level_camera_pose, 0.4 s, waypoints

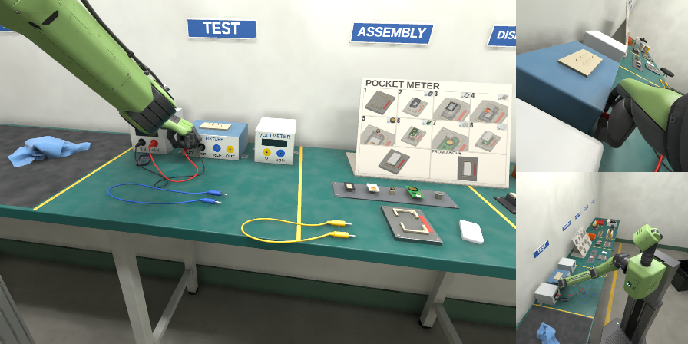R -224 336 847, 8 98 18, 99 -5 -12, 5, tips 17 33 105, 18 61 108, 7 45 62, -10 43 56. Base. Camera 367, 1 44 90, 100 -3 0
R444584462508598518599495488005t500500500i500500500m500500500r500500500 B500500500

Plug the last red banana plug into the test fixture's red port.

R444580459510598519599492489013t500494502i499505499m500499510r500498509
